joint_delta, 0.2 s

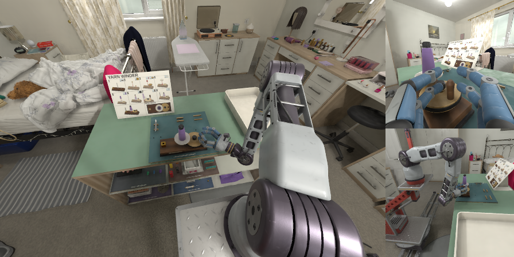R joints 28 76 126 100 99 -112, 684 43 890, 64 76 9, 76 -65 1, 27, tips 18 -21 146, 18 21 146, -18 21 146, -18 -22 146. Torso joints 488. Base. Head -10 49. Camera 248 176 1456, 65 -11 -75, -17 -98 0

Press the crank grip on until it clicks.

R498490509502500501499t500500500i500500500m500500500r500500500 B500500500 E500500
